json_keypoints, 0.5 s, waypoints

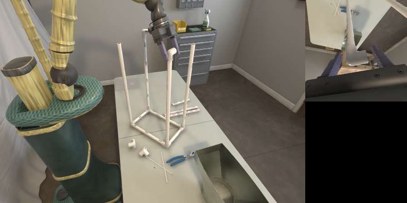R 549 -87 641, 27 -34 -90, 78 62 -1, 76. Camera 319 -742 919, 16 77 -61, 97 -22 -3
{"arm": {"points": [517.1, -45.6, 749.4, 511.4, -116.5, 641.6, 586.6, -56.7, 641.0]}}

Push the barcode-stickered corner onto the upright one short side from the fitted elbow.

{"arm": {"points": [516.9, -49.7, 778.6, 512.3, -119.3, 669.8, 586.5, -58.2, 670.0]}}
